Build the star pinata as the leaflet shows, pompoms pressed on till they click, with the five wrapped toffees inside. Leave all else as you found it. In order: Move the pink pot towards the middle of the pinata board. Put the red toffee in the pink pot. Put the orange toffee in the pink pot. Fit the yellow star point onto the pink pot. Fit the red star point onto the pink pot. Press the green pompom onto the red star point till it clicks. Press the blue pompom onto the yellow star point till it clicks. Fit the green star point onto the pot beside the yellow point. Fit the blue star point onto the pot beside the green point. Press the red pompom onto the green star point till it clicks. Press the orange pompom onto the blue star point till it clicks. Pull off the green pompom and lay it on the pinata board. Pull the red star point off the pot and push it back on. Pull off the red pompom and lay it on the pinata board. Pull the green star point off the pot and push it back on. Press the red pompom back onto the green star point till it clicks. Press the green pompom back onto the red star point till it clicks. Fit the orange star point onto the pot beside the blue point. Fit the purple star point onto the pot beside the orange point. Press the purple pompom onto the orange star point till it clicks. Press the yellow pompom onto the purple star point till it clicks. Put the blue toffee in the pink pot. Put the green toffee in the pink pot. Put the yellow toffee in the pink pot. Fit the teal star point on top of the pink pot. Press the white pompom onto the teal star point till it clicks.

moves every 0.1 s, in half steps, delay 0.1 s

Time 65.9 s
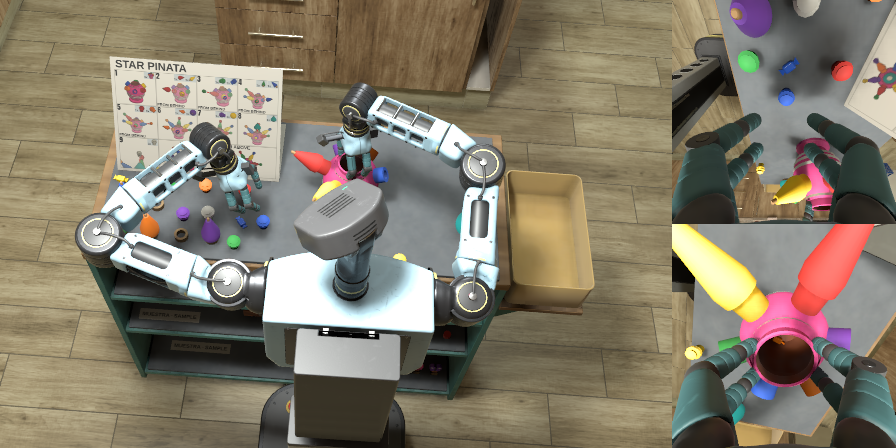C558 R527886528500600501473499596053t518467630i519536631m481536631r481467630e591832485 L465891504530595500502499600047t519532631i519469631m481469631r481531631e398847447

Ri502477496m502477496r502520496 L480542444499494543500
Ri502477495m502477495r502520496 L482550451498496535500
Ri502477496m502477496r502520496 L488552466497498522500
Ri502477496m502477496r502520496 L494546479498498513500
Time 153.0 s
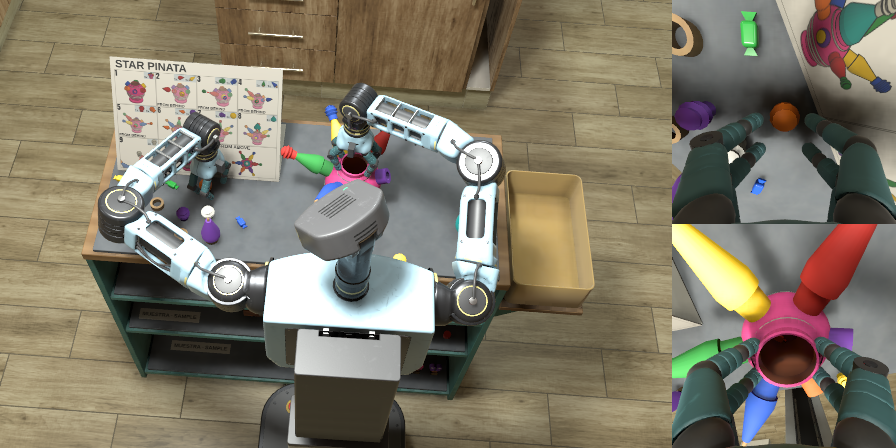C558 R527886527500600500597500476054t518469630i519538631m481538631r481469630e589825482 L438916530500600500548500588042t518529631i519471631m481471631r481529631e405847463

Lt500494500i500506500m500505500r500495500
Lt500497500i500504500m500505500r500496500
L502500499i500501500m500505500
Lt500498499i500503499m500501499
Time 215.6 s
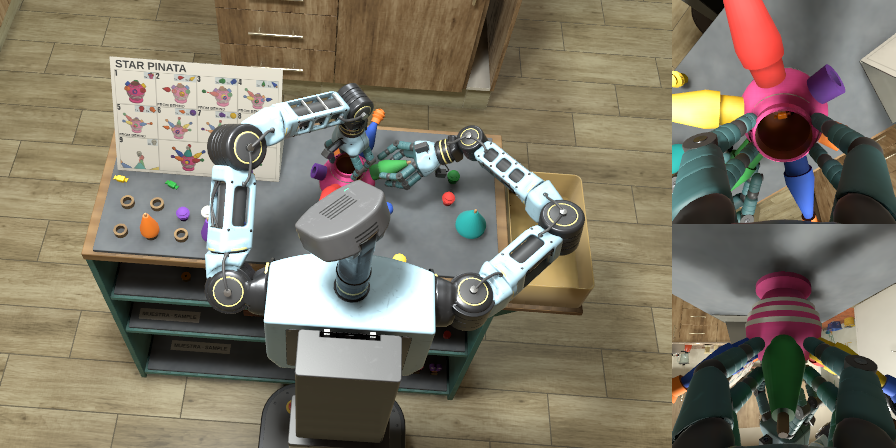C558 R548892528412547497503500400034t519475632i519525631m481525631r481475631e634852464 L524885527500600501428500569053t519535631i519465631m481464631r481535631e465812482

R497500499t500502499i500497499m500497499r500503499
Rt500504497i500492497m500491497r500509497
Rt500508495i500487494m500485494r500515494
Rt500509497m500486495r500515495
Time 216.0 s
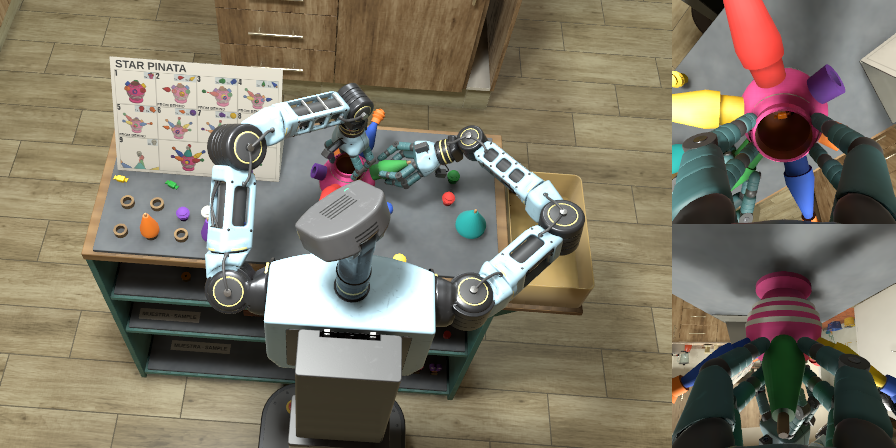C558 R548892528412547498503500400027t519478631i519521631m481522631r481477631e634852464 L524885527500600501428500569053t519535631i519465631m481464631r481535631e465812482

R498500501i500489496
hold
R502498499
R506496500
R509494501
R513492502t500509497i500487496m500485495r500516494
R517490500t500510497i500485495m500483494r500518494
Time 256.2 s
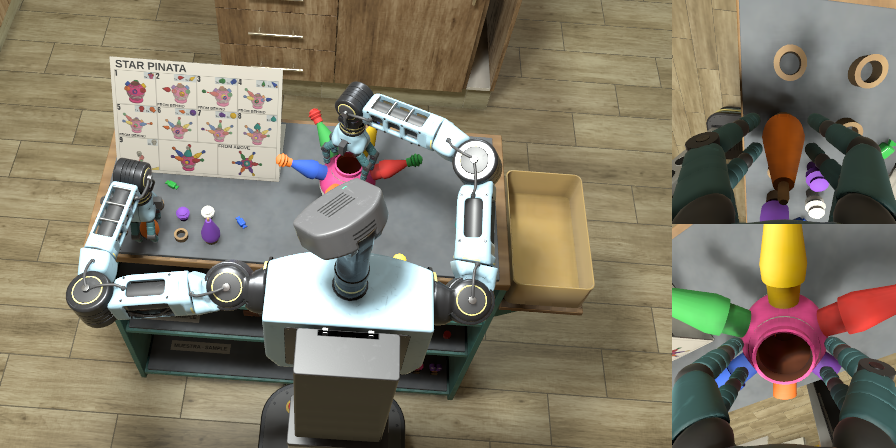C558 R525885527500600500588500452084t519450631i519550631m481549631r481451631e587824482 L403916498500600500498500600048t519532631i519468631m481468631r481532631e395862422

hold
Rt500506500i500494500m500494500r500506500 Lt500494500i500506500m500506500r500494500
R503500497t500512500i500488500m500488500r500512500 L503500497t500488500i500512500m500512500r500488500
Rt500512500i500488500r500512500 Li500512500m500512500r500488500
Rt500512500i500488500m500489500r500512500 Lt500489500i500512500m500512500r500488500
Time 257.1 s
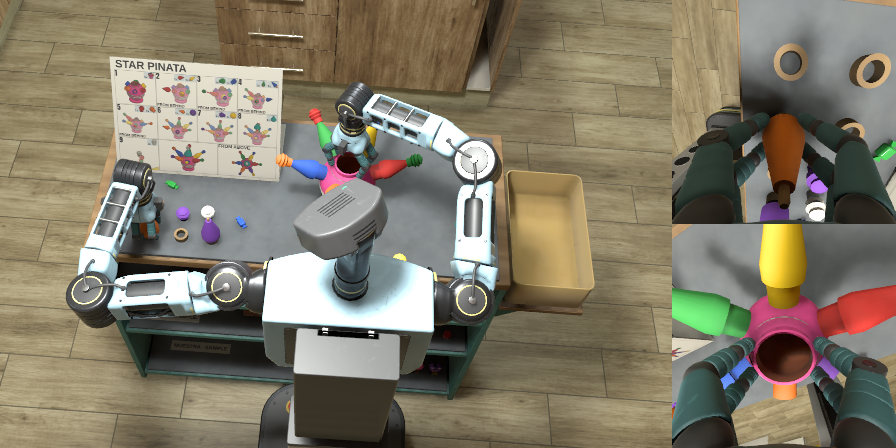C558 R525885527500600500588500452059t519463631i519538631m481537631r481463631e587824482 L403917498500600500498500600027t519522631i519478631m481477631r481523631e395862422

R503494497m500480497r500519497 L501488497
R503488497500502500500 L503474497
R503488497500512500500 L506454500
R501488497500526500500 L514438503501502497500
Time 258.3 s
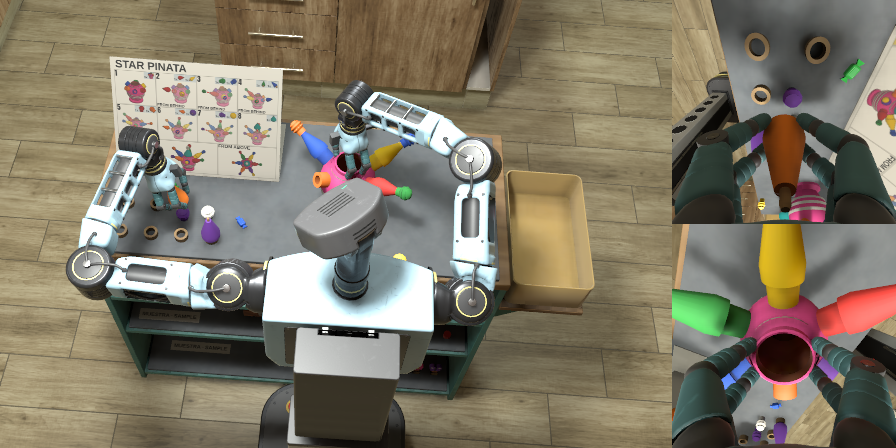C558 R525884528500600500533500406055t519465631i519536631m481535631r481465631e585820480 L425897508528596499503500600025t519520630i519479630m481479631r481522631e395854434

R502494495500570500500 L613464553499506449500
R503496497500552500500 L615464552499506449500
R503502497500530500500 L615466552499506449500
R503506497 L615466552497506450500e529470573
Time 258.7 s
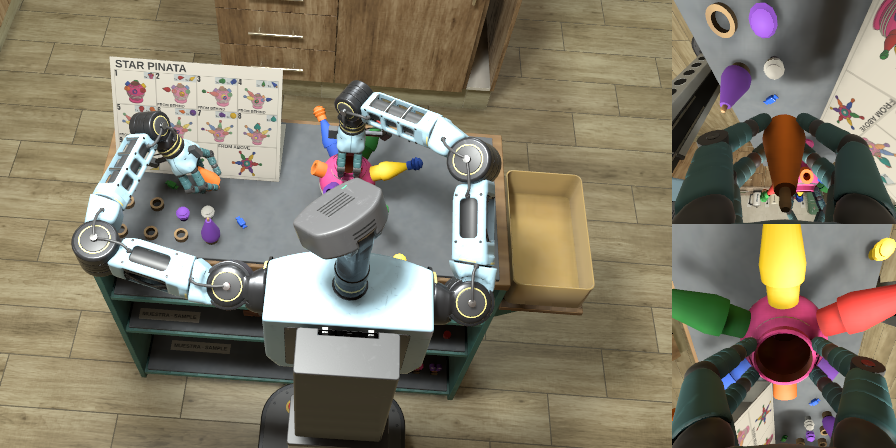C558 R525884527500600500491500400055t519465631i519536631m481535631r481465631e584818479 L443890517553585496507500600025t519520630i519479630m481479631r481522631e397848445

R501510497 L615468552497506450500e534472575
R501510497 L617470551497506450500
R503512497e494502500 L620476548497506450500
R503516497500500500500 L619482546496506453500
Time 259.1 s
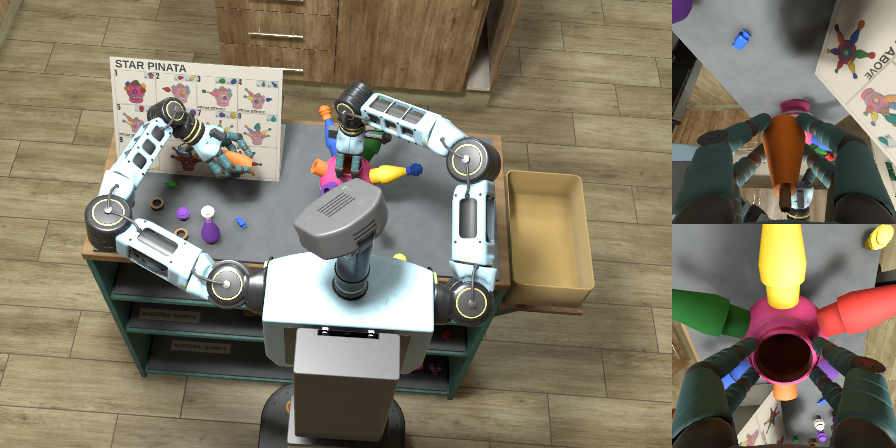C558 R525885527500600500485500401054t519465631i519536631m481535631r481465631e583818479 L463884526574567491512500599025t519520630i519479630m481479631r481522631e402843457

L611494536495504463500
L599502526497502475500
L575510513
L552512502
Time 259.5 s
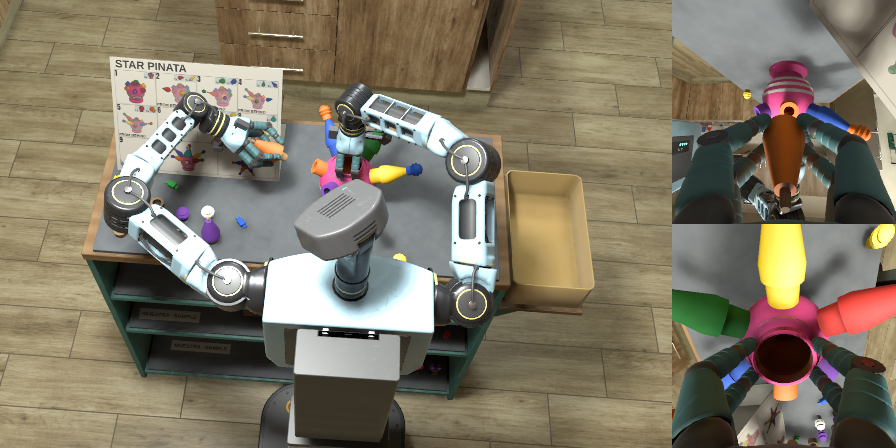C558 R525885527500600500484500401054t519465631i519536631m481535631r481465631e583817479 L481882532586549487515500599025t519520630i519479630m481479631r481522631e409844468

L527510499
hold
hold
hold
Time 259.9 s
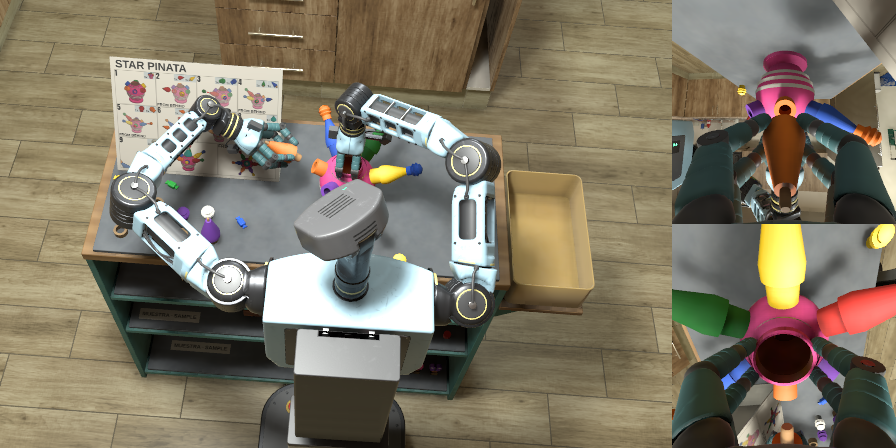C558 R525885527500600500484500401054t519465631i519536631m481535631r481465631e583817479 L488884532587547487515500599025t519520630i519479630m481479631r481522631e411845470

hold
hold
L503500501
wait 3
L508504499
L516510498
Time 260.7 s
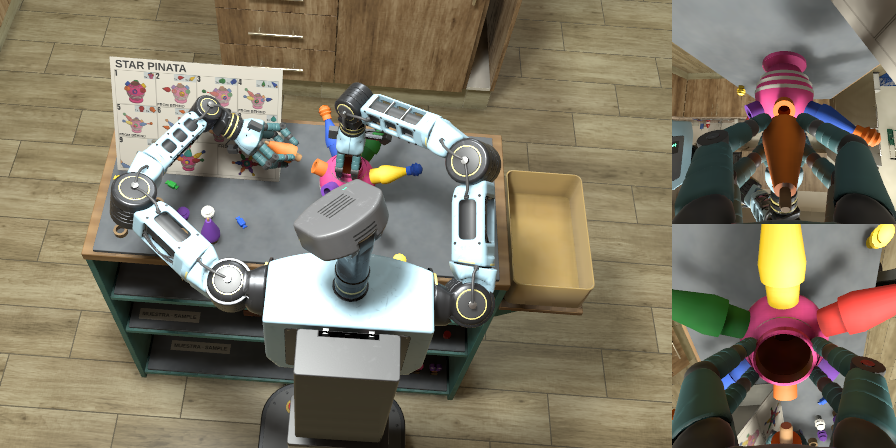C558 R525885527500600500484500401054t519465631i519536631m481535631r481465631e583817479 L488884533587547487515500599025t519520630i519479630m481479631r481522631e411845470

L528518496502498499500
L536522493
L538520493
L534516494
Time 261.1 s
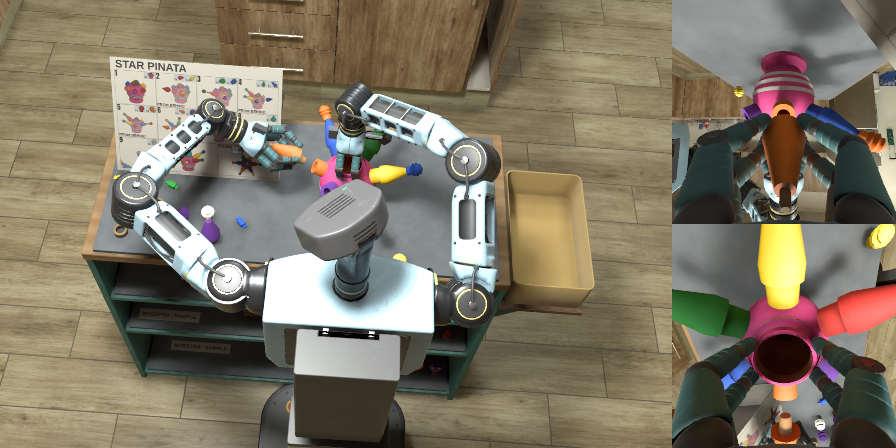C558 R525885527500600500484500401054t519465631i519536631m481535631r481465631e583817479 L491886532588547488514499599025t519520630i519479630m481479631r481522631e411846471

L526512495
L518510498
L514508497
L514506497
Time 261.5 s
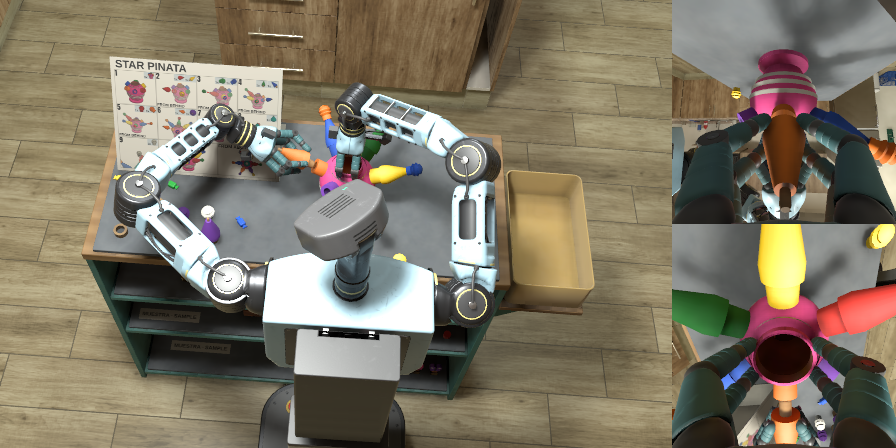C558 R525885527500600500484500401054t519465631i519536631m481535631r481465631e583817479 L496889532588547488514499599025t519520630i519479630m481479631r481522631e412846472

L514504497
L515504499
L515506499
L515506499i501516495m501517494r501482493
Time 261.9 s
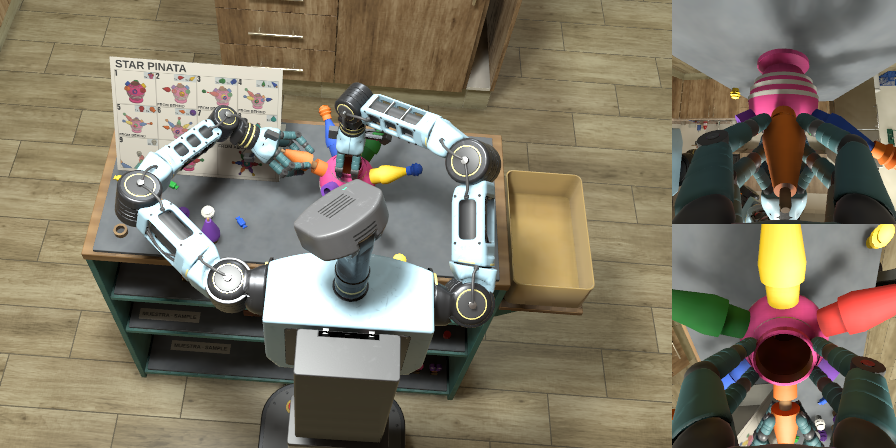C558 R525885527500600500484500401054t519465631i519536631m481535631r481465631e583817479 L497890531588547488514499599025t519520630i519479630m481479631r481522631e413847473

L514506497
hold
hold
hold
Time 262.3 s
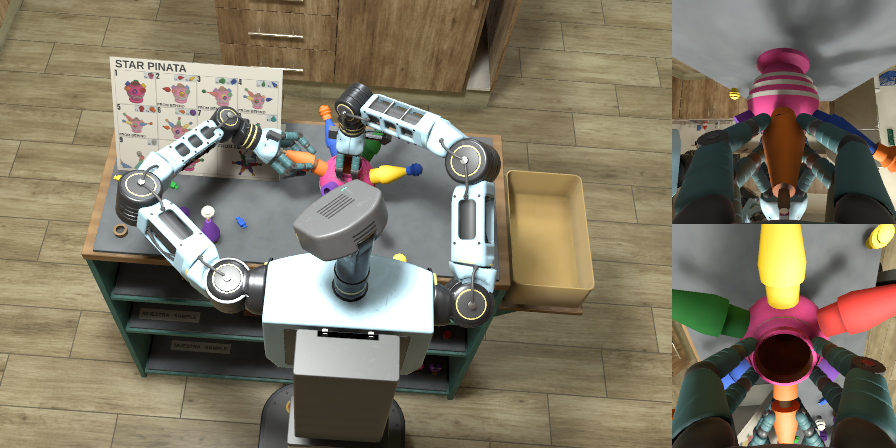C558 R525885527500600500484500401054t519465631i519536631m481535631r481465631e583817479 L498890531588547488514499599024t519520630i519479630m481479631r481521630e413847473

L512506498
L516508498e506496506
L520510497
L522510496
L522510496500500500500
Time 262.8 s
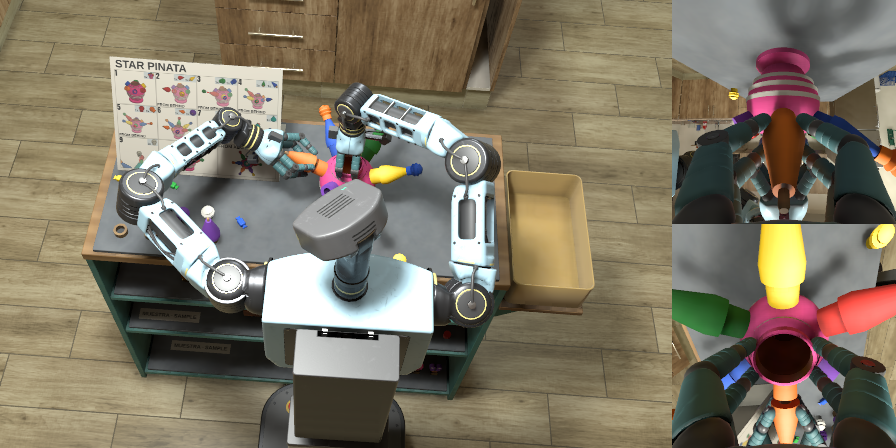C558 R525885527500600500484500401054t519465631i519536631m481535631r481465631e583817479 L500891531588546488514499599024t519520630i519479630m481479631r481521630e414846474

L522510496
hold
Lt499491497i501516494m501518493r501483493
L509502497
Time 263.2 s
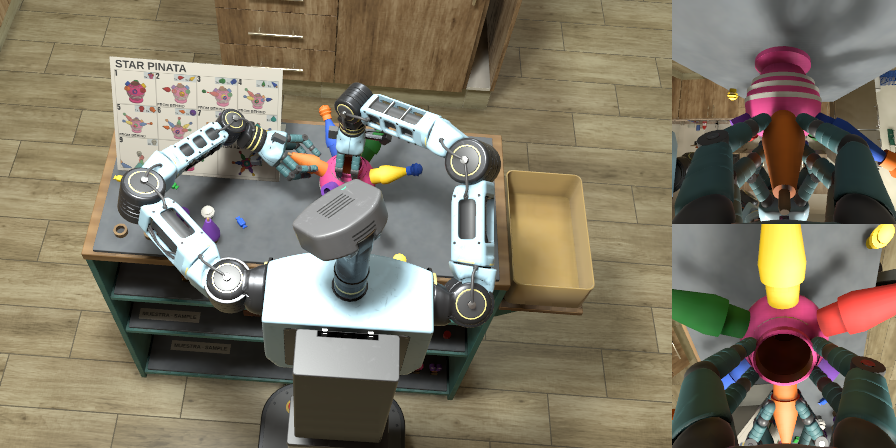C558 R525885527500600500484500401054t519465631i519536631m481535631r481465631e583817479 L501892531588546488514499599024t519520630i519479630m481479631r481521630e414846475

L506502498
L504500499
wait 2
Lt500493498i501511497m501513496r501486496
Lt500498499i500504499m500504499r500495499
Lt500501500i500499500m500499500r500501500
Lt500503500i500497500m500497500r500503500
L496496499t500505500i500495500m500495500r500505500
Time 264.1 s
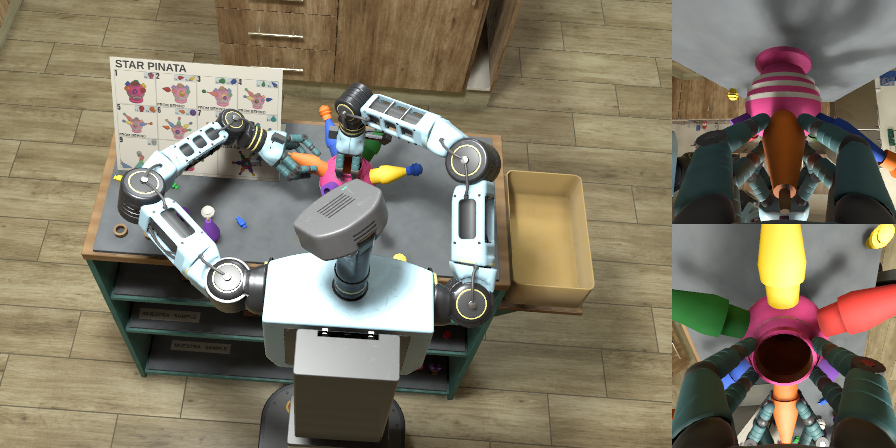C558 R525885527500600500484500401054t519465631i519536631m481535631r481465631e583817479 L501892531588546488514499599027t519521630i519478630m481477631r481523630e414846475

L484490502t500511500i500490500m500490500r500510500
L457476505t500511501i500490500m500491500r500510500
L435464509t500507501i500494500m500494500r500505500
L417454511t500502501r500502501
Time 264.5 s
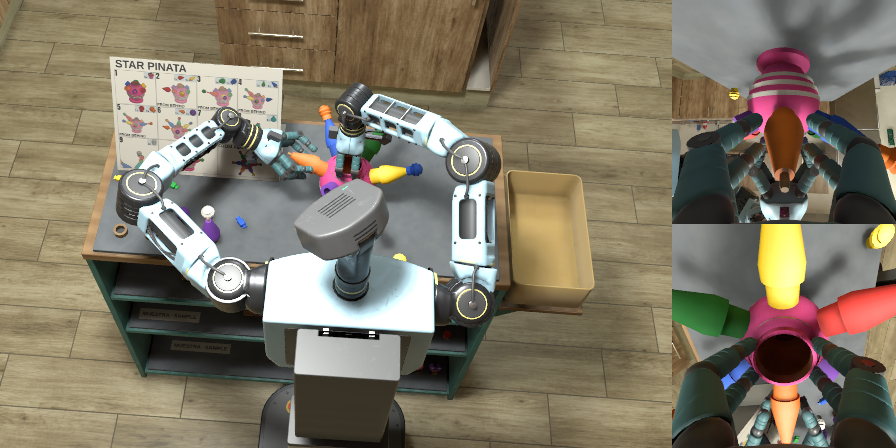C558 R525885527500600500484500401054t519465631i519536631m481535631r481465631e583817479 L497890531588546488514499599047t519532630i519469630m481469631r481532630e413846473

L410452509501502502500
L415460499501508508500
L423470488502514518500i500500501
L435482475504522528500e499472492
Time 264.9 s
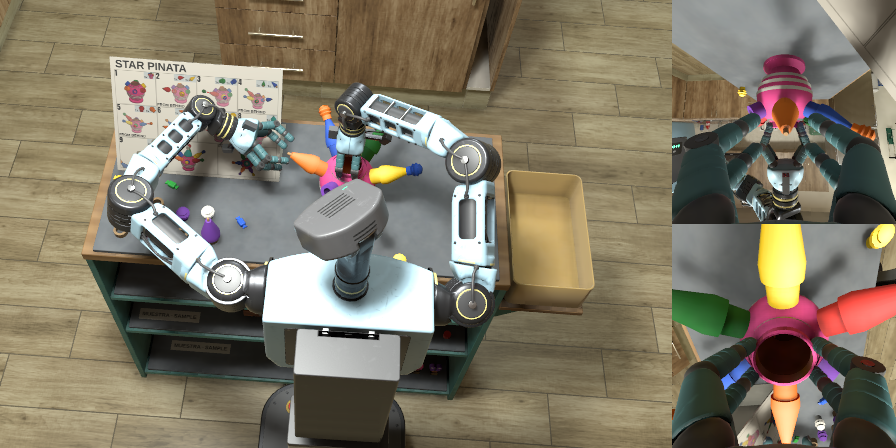C558 R525885527500600500484500401054t519465631i519536631m481535631r481465631e583817479 L483883532587548487516498599048t519533631i519468630m481468631r481533631e409845469

L445488467506528534500
L450494463509530535500
L451496460509532537500
L453498459512532538500
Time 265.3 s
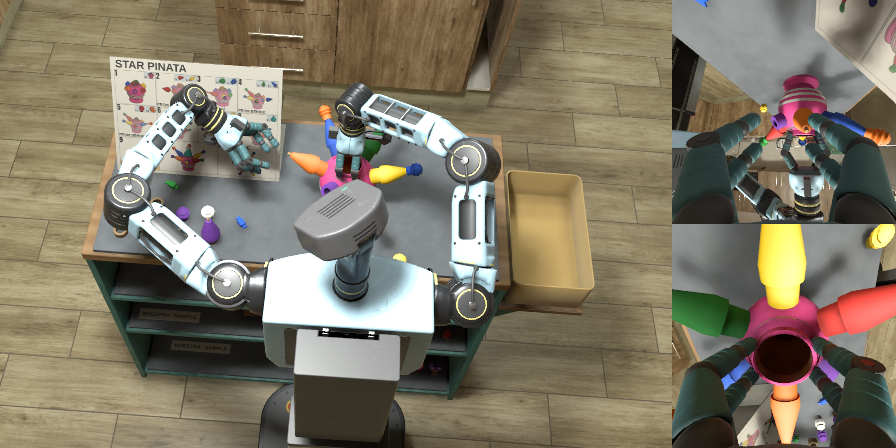C558 R525885527500600500484500401054t519465631i519536631m481535631r481465631e583817479 L473881527574563478530499595048t519533631i519468631m481468631r481533631e409841467

L455500457514532538500
L456500454516532537500
L458502454517532536500
L458502454519532536500
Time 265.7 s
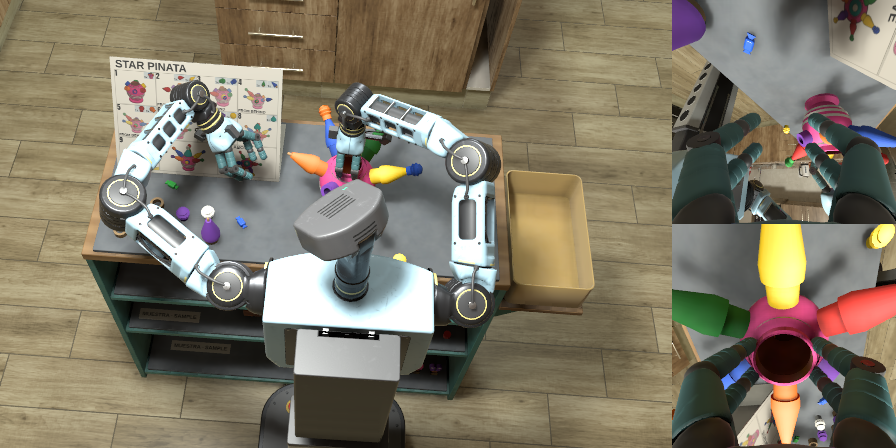C558 R525885527500600500484500401054t519465631i519536631m481535631r481465631e583817479 L465881520555579472546499589048t519533631i519468631m481468631r481533631e408838464

L460504453520532533500
L459504451520532533500
L459504451522532530500
L459506451524532530500
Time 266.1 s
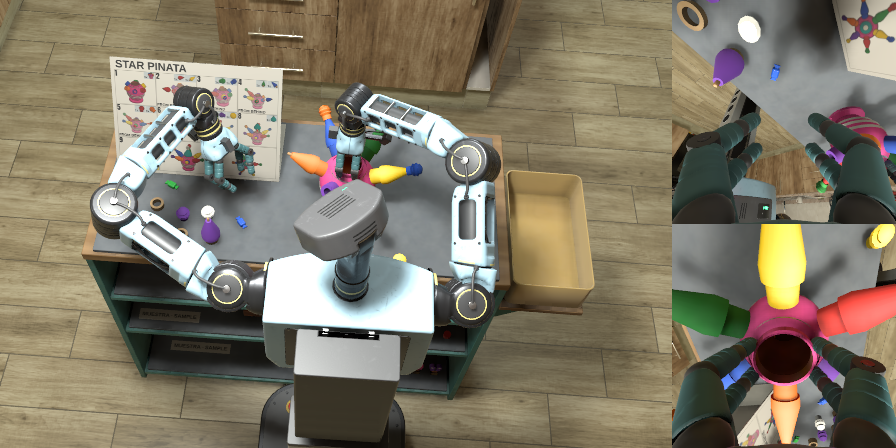C558 R525885527500600500484500401054t519465631i519536631m481535631r481465631e583817479 L457882512534590475561499579048t519533631i519468631m481468631r481533631e404837459

L460508453525530529500
L459510451525530529500
L460514453527530526500
L461518452526530525500
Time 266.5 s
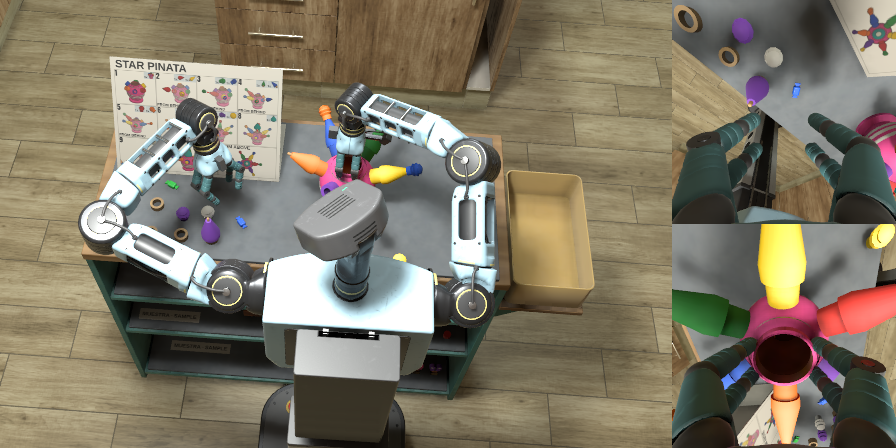C558 R525885527500600500484500401054t519465631i519536631m481535631r481465631e583818479 L449884504515598484574499567048t519533631i519468631m481468631r481533631e400840451

L463524456525528523500
L469532460521522518500
L474540469516516514500
L484542478509510507500
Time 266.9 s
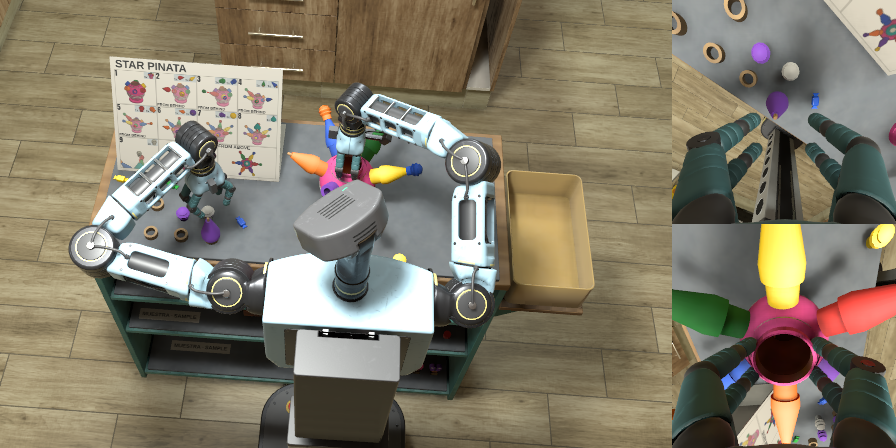C558 R525885527500600500484500401054t519465631i519536631m481535631r481465631e583818479 L443888498502600498584499555048t519533631i519468631m481468631r481533631e396847441

L491536488
L499522496
hold
hold
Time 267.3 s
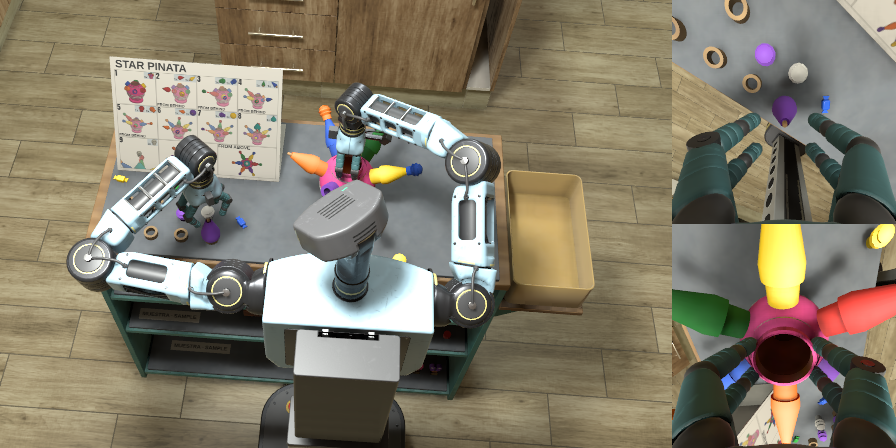C558 R525885527500600500484500401054t519465631i519536631m481535631r481465631e583818479 L441894496500600500585500552048t519533631i519468631m481468631r481533631e395852436

L502500499
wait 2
L504510499
L504524499
L504550501
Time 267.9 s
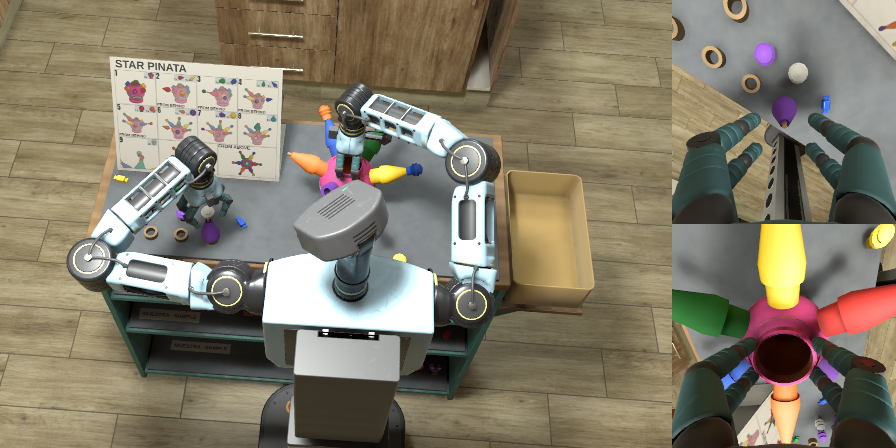C558 R525885527500600500484500401054t519465631i519536631m481535631r481465631e583818479 L441895496500600500585500552048t519533631i519468631m481468631r481533631e395852436

L503570501
L502580499
L502580499
L501568497
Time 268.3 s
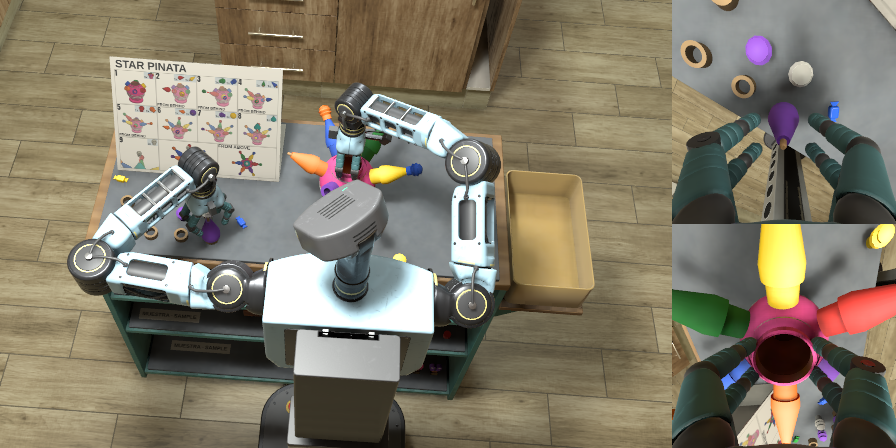C558 R525885527500600500484500401054t519465631i519536631m481535631r481465631e583818479 L441906496500600500585500552048t519533631i519468631m481468631r481533631e395853436

L502556499
L502540499
L502526499
L502512499500500500500
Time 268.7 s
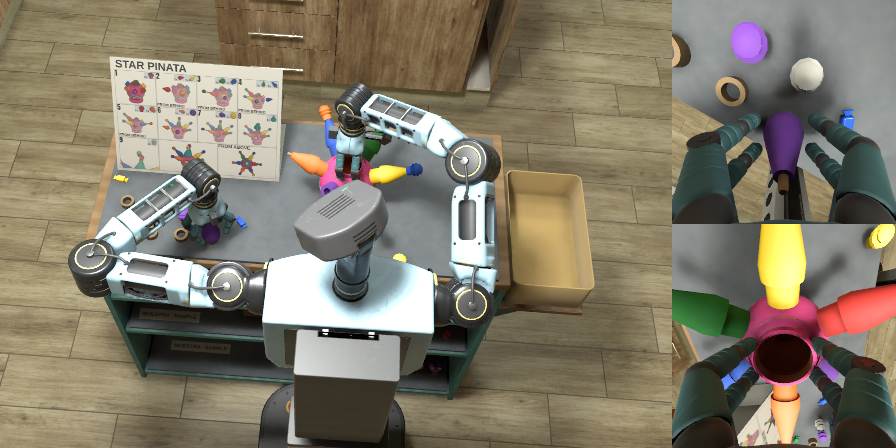C558 R525885527500600500484500401054t519465631i519536631m481535631r481465631e583818479 L441915496500600500585500552048t519533631i519468631m481468631r481533631e395854436

hold
hold
L502500499
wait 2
Ri500480496m500480496r500520496 L502500499t500488500i500512500m500511501r500488500
L502502499
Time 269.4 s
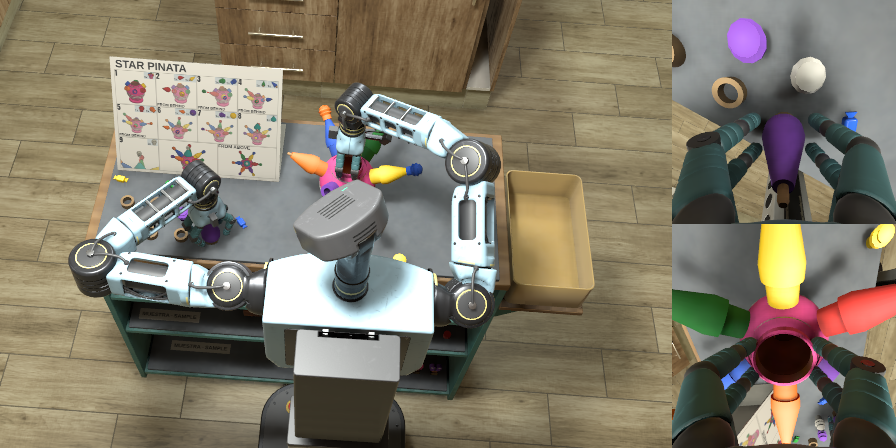C558 R525885527500600500484500401054t519465631i519536631m481535631r481465631e583818479 L441916496500600500585500552048t519532631i519468631m481468631r481532631e395854436

Lt500488500i500513500m500512501r500488500
Lt500497500i500502500m500506500r500495500
Lt500495498i500509497m500508497r500491497
Lt500490496i500517494m500516494r500483494
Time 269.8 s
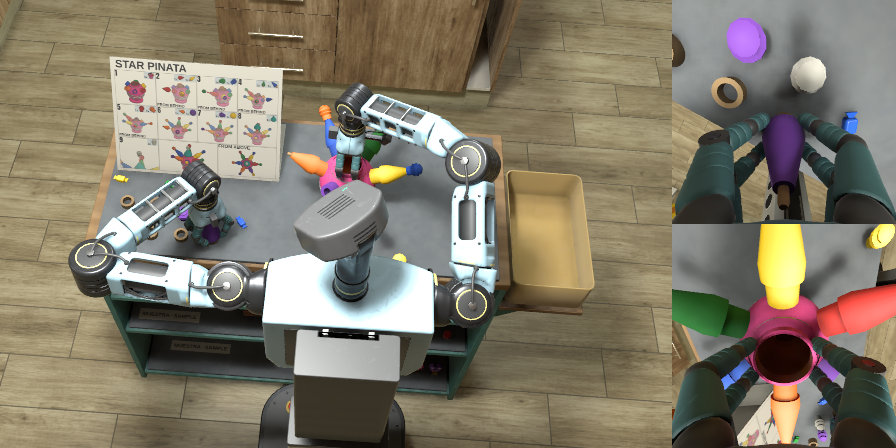C558 R525885527500600500484500401054t519465631i519535631m481535631r481465631e583818479 L441917496500600500585500552028t519522632i519477632m481477632r481523632e395854436

Lt499487495i500522491m500521491r500478491
L502498499m500520492
R502504499 L502488499r500480492
R502496499 L502476499i500519493
R501490497 L503456501499500498500t500489496
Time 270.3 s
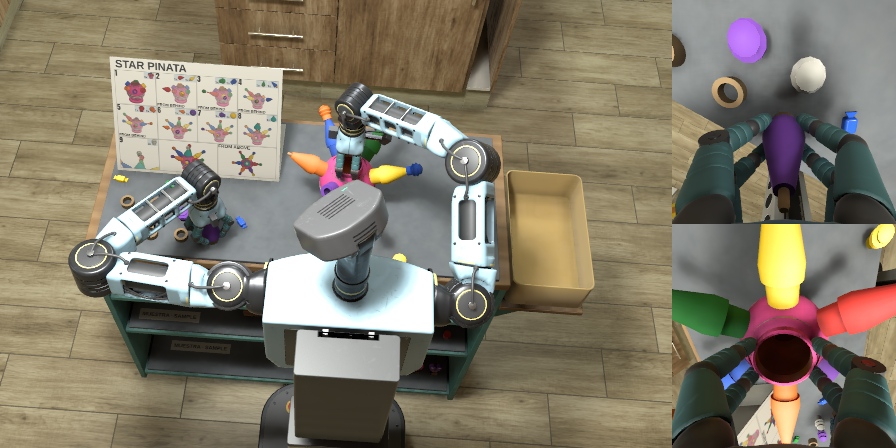C558 R525885527500600500484500401054t519465631i519536631m481535631r481465631e583818479 L441916496500600500585500552024t519520630i519480631m481479631r481521631e395854436

R503488497500502500500 L506440506497498497500
R503488497500512500500 L516434515491492493500
R503488497500528500500 L528438524483484489500
R503492497500552500500 L535446532477476483500
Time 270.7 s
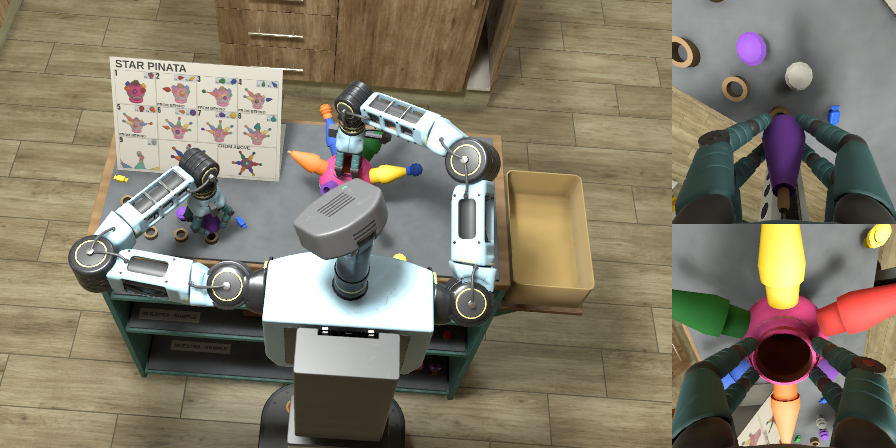C558 R525884528500600500481500402054t519465631i519536631m481535631r481465631e583817479 L442907498503600497584500554024t519520630i519480631m481479631r481521631e395853437

R503494497500572500500 L539454537472472481500
R501494497500588500500 L540458541473470478500
R501494496502596499500 L541462543472470476500
R501494496502596499500 L543464542475470473500
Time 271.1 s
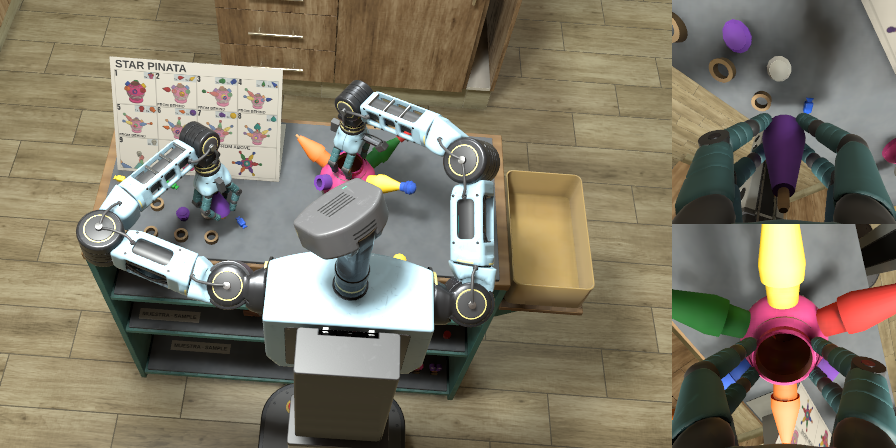C558 R525884528500600499444500417054t519465631i519536631m481535631r481465631e582815478 L449899504515597483574500567024t519520630i519480631m481479631r481521631e398846448

R502494495502592499500 L543466542475472473500
R503494497500576500500 L544468544477470472500
R503496497500558500500 L544470544479470471500
R503500497501534502500 L544470544480470469500
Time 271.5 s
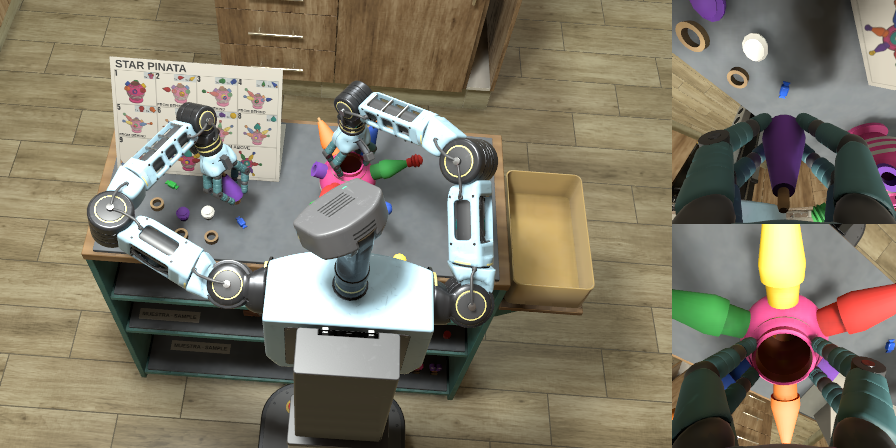C558 R525884527501600500411500455054t519465631i519536631m481535631r481465631e580813476 L456894511533590473562501578024t519520630i519480631m481479631r481521631e402842457

R503506497 L544472544482470468500e521494535
R502510495 L545472541482470468500e520496533
R503510497 L545474541482470468500e519500529
R503512497 L547474541484470468500e516508526
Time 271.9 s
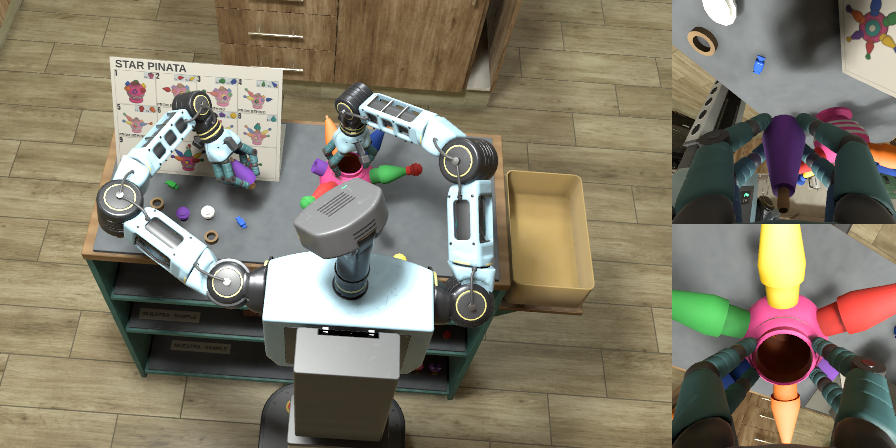C558 R525885527500600500407500464054t519465631i519536631m481535631r481465631e579812476 L463889519553579471548500588024t519520630i519480631m481479631r481521631e406841463

R503514497 L547476542485470465500e515510522
R503516497 L549478542487470464500
L551480541489470464500
L554482538491470465500
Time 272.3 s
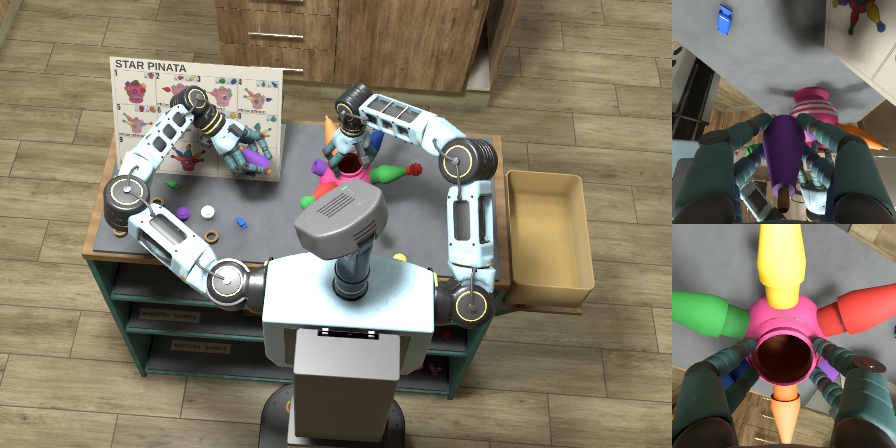C558 R525885527500600501407500464054t519465631i519535631m481535631r481465631e579812476 L472885526572565475533501595024t519520630i519480631m481479631r481521631e408842467

R503514497 L555484535492472467500
L560492529494476472500
L563500522497482480500
L555508512
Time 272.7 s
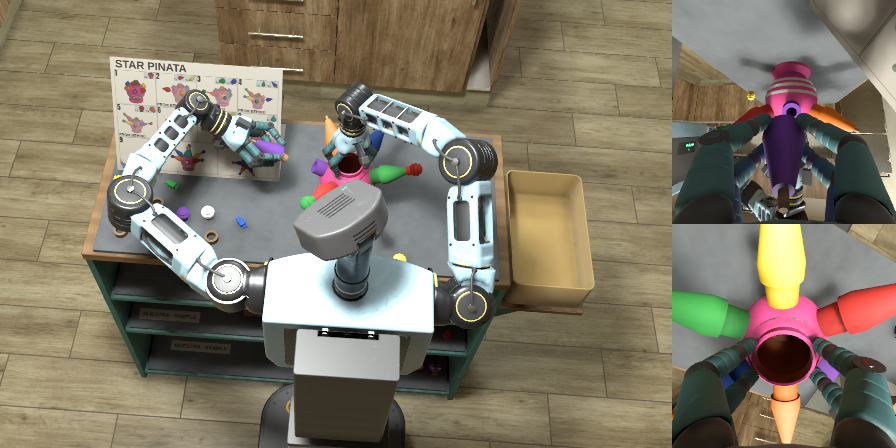C558 R525885527500600501407500465054t519465631i519535631m481535631r481465631e579813476 L481882532585549484518500598024t519520630i519480631m481479631r481521631e409845469

L543510501
L525508497
hold
hold
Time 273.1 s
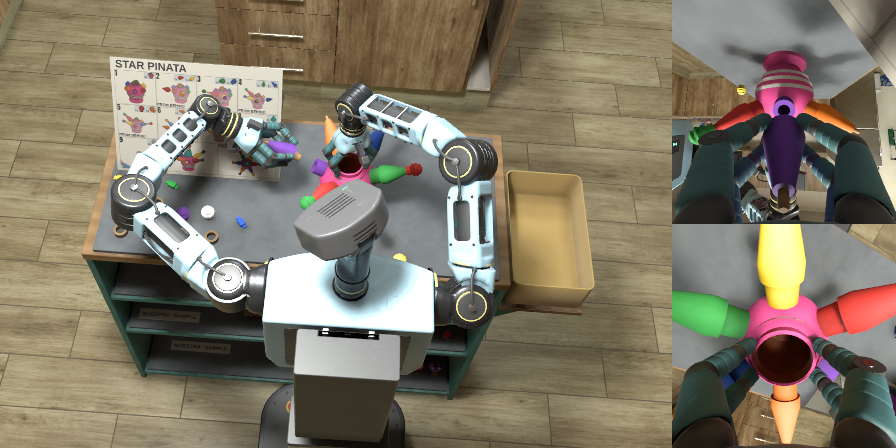C558 R525885527500600501407500464054t519465631i519535631m481535631r481465631e579813476 L487884533587547486515500599024t519520630i519480631m481479631r481521631e411847471

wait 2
L510504498
L518508496
L528516494
L534520494499498498500
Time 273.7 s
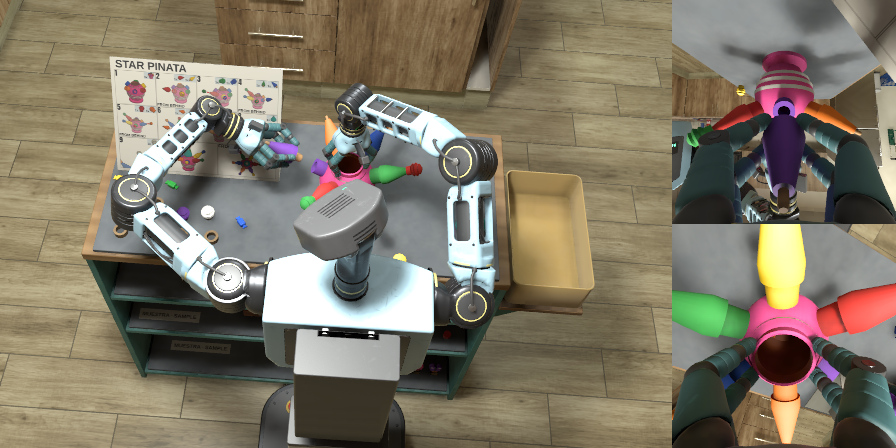C558 R525885527500600501407500464054t519465631i519535631m481535631r481465631e579813476 L488884533587547487515500599024t519520630i519480631m481479631r481521631e411847471

L537520495
L534518494
L528514494
L520510497
